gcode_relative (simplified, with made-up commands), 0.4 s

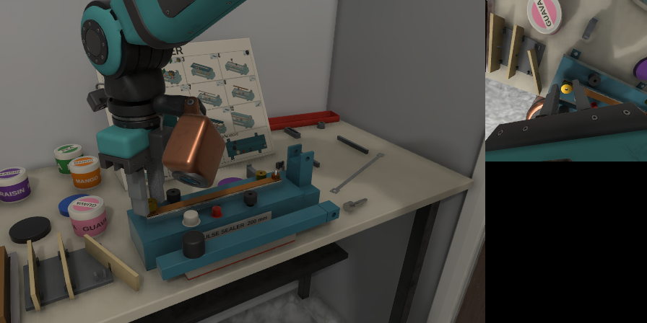R 513 317 86, 0 0 -100, 77 -63 0, 26. Camera 33 313 379, 86 -24 -45, -27 -96 0

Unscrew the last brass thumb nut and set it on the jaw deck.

G91 G1 X0.0 Y-0.4 Z0.5 A-0.1 B0.1 C-0.5 S0.4
